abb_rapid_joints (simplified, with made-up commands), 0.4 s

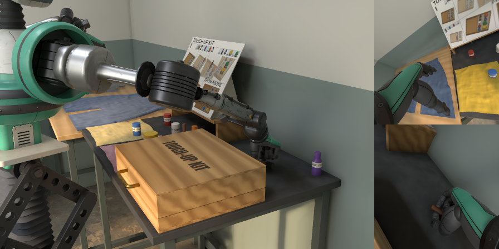R joints 74 76 -95 80 93 -27 -1, 527 -470 10, 0 6 -100, 100 6 1, 2, tips 18 34 106, 18 58 108, 6 44 67, -10 41 59, -21 40 54. L joints 88 77 -67 120 -107 78 -138, 479 287 284, 0 0 -100, -100 1 0, 96, tips 15 12 123, 21 -106 124, 4 -106 125, -13 -107 122, -28 -104 102. Torso joints 285. Base. Camera -412 -1020 509, 70 64 -31, 66 -75 -3
T_ROB_R: MoveAbsJ [73.5,75.6,-94.8,79.8,93.3,-26.7,-0.8], v10, fine, tool0;
T_ROB_R: g_MoveTo 2.5;
T_ROB_R: Set_thumb [18.1,33.6,106.0];
T_ROB_R: Set_index [18.3,58.4,107.6];
T_ROB_R: Set_middle [6.4,43.7,66.6];
T_ROB_R: Set_ring [-10.2,41.4,59.3];
T_ROB_R: Set_little [-21.3,40.3,53.8];
T_ROB_L: MoveAbsJ [88.4,77.1,-66.7,120.1,-107.4,77.8,-137.6], v10, fine, tool0;
T_ROB_L: g_MoveTo 96.0;
T_ROB_L: Set_thumb [15.1,12.0,123.1];
T_ROB_L: Set_index [21.1,-105.6,124.2];
T_ROB_L: Set_middle [4.0,-106.2,125.3];
T_ROB_L: Set_ring [-12.6,-106.9,121.5];
T_ROB_L: Set_little [-28.1,-104.4,102.2];
Set_torso [285.3];
Set_base [0.0,0.0,0.0];

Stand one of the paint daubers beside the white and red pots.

T_ROB_R: MoveAbsJ [72.9,76.0,-92.2,77.1,103.2,-29.7,-9.4], v40, fine, tool0;
T_ROB_R: g_MoveTo 0.0;
T_ROB_R: Set_thumb [17.8,34.6,104.9];
T_ROB_R: Set_index [18.9,56.1,106.3];
T_ROB_R: Set_middle [6.4,43.7,67.1];
T_ROB_R: Set_ring [-10.5,41.6,59.1];
T_ROB_R: Set_little [-20.8,40.2,53.6];
Set_base [0.0,-0.1,0.0];
